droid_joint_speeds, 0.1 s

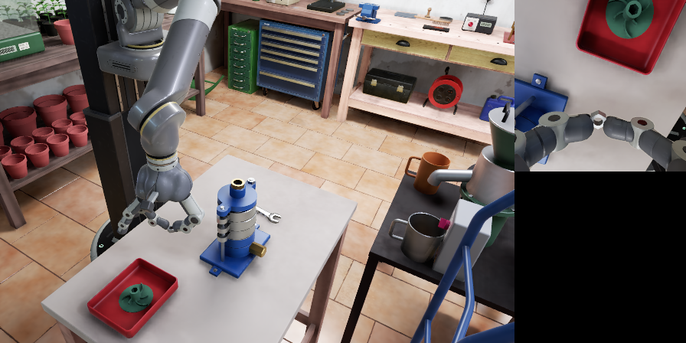R joints 19 62 -45 86 35 62 70, 476 -464 113, 1 -1 -100, -97 -22 0, 9, tips 0 -19 158, 30 103 173, 0 13 160, -30 102 173. Torso joints 881. Camera 889 -948 713, -32 75 -58, 90 42 5

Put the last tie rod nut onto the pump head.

[-0.03, -0.36, 0.00, -0.08, -0.51, 0.34, -0.50, 1.00, 0.000, 0.000, 0.000, 0.000, 0.000, 0.000, 0.000, 0.000, 0.000, 0.000, -0.026, 0.011, 0.000]
